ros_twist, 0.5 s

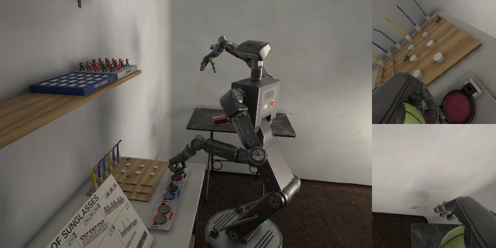R 478 -181 453, 0 0 -100, 100 0 0, 96, tips 15 -12 123, 21 106 124, 4 106 125, -13 107 122, -28 104 102. L 180 489 23, 2 2 -100, -87 -50 -3, 0, tips 18 -41 104, 20 -51 105, 7 -44 65, -10 -40 58, -21 -40 52. Base. Camera -700 1476 782, 60 -72 -34, -77 -64 1

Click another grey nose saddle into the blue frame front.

right_twist: {linear: {x: 0.001, y: 0.003, z: 0.000}, angular: {x: 0.00, y: 0.00, z: 0.00}}
right_gripper: {position: 0.096}
right_thumb: {thumb_x: 0.000, thumb_y: 0.000, thumb_z: 0.000}
right_index: {index_x: 0.000, index_y: 0.000, index_z: 0.000}
right_middle: {middle_x: 0.000, middle_y: 0.000, middle_z: 0.000}
right_ring: {ring_x: 0.000, ring_y: 0.000, ring_z: 0.000}
right_little: {little_x: 0.000, little_y: 0.000, little_z: 0.000}
left_twist: {linear: {x: 0.062, y: 0.009, z: 0.073}, angular: {x: -0.02, y: -0.02, z: 0.22}}
left_gripper: {position: 0.016}
left_thumb: {thumb_x: -0.008, thumb_y: 0.068, thumb_z: 0.030}
left_index: {index_x: -0.011, index_y: -0.067, index_z: 0.026}
left_middle: {middle_x: 0.000, middle_y: 0.000, middle_z: 0.015}
left_ring: {ring_x: 0.000, ring_y: 0.000, ring_z: 0.013}
left_little: {little_x: 0.000, little_y: 0.002, little_z: 0.012}
cmd_vel: {linear: {x: 0.000, y: 0.000}, angular: {z: 0.000}}
